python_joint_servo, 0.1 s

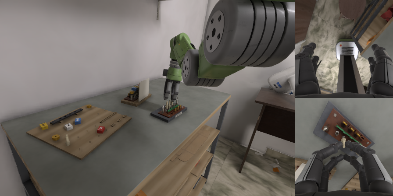R joints 80 -4 52 57 134 137 -49, 183 -622 79, 9 5 -99, -17 99 3, 3, tips 18 -9 147, 18 10 148, -18 5 146, -18 -7 146. L joints -18 -22 85 55 108 161 -144, 452 78 190, 0 0 -100, 0 -100 0, 126, tips 18 74 147, 18 -74 147, -18 -74 147, -18 74 147. Torso joints 809. Base. Camera 190 102 357, 13 -92 -37, -99 -16 6
right.servo_j([1.390, -0.066, 0.912, 0.996, 2.343, 2.387, -0.858])
right.gripper.move(0.003)
right.move_thumb(0.018, -0.009, 0.147)
right.move_index(0.018, 0.010, 0.148)
right.move_middle(-0.018, 0.005, 0.146)
right.move_ring(-0.018, -0.007, 0.146)
left.servo_j([-0.307, -0.390, 1.478, 0.961, 1.888, 2.817, -2.517])
left.gripper.move(0.126)
left.move_thumb(0.018, 0.074, 0.147)
left.move_index(0.018, -0.074, 0.147)
left.move_middle(-0.018, -0.074, 0.147)
left.move_ring(-0.018, 0.074, 0.147)
torso.move(0.809)
base.move(0.000, 0.000, 0.000)

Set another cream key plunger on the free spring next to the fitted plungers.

right.servo_j([1.390, -0.065, 0.895, 1.001, 2.356, 2.368, -0.845])
right.gripper.move(0.000)
right.move_thumb(0.018, -0.004, 0.145)
right.move_index(0.018, 0.001, 0.144)
right.move_middle(-0.018, 0.000, 0.144)
right.move_ring(-0.018, -0.002, 0.144)
